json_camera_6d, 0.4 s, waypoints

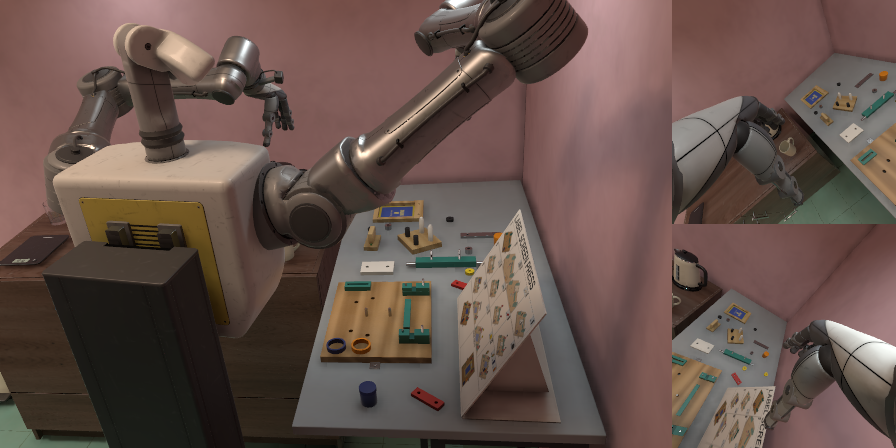R 273 -248 1234, 10 89 45, 30 -46 84, 104, tips 9 -10 133, 25 112 135, 7 113 135, -11 113 131. L -140 -223 1446, 10 89 45, -30 46 -84, 104, tips 9 10 133, 25 -112 135, 6 -113 135, -11 -113 131. Base. Camera 922, -11 -89 -45
{"right": {"position": [0.273, -0.248, 1.234], "rotation": [-0.949, -0.047, 0.311, 0.297, -0.460, 0.837], "gripper": 0.104, "thumb": [0.009, -0.010, 0.133], "index": [0.025, 0.112, 0.135], "middle": [0.007, 0.113, 0.135], "ring": [-0.011, 0.113, 0.131]}, "left": {"position": [-0.140, -0.223, 1.446], "rotation": [0.949, 0.046, -0.311, -0.297, 0.460, -0.837], "gripper": 0.104, "thumb": [0.009, 0.010, 0.133], "index": [0.025, -0.112, 0.135], "middle": [0.006, -0.113, 0.135], "ring": [-0.011, -0.113, 0.131]}, "base": [0.000, 0.000, 0.000]}

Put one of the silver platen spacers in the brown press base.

{"right": {"position": [0.274, -0.248, 1.234], "rotation": [-0.949, -0.046, 0.311, 0.297, -0.461, 0.836], "gripper": 0.104, "thumb": [0.009, -0.010, 0.133], "index": [0.025, 0.112, 0.135], "middle": [0.007, 0.113, 0.135], "ring": [-0.011, 0.113, 0.131]}, "left": {"position": [-0.139, -0.222, 1.445], "rotation": [0.949, 0.046, -0.311, -0.297, 0.461, -0.836], "gripper": 0.104, "thumb": [0.009, 0.010, 0.133], "index": [0.025, -0.112, 0.135], "middle": [0.006, -0.113, 0.135], "ring": [-0.011, -0.113, 0.131]}, "base": [0.041, 0.059, -0.195]}
